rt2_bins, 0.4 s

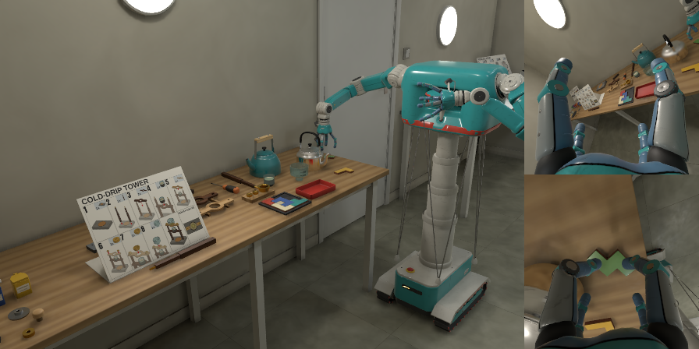R 206 -611 75, -2 0 -100, -42 91 1, 72, tips 0 -28 123, 28 0 123, 0 57 123, -57 0 123. L 424 61 446, 43 -89 -14, -90 -43 -1, 126, tips 0 73 123, 73 0 123, 0 -73 123, -73 0 123. Base. Camera 2157 953 864, -64 -68 -36, -72 69 -4

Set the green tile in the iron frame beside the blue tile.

0 120 133 90 128 128 128 110 128 128 128 128 128 128 128 128 128 128 128 128 128 128 128 128 128 128 0 128 128 128 128 128 128 128 128 128 128 128 128 128 128 128
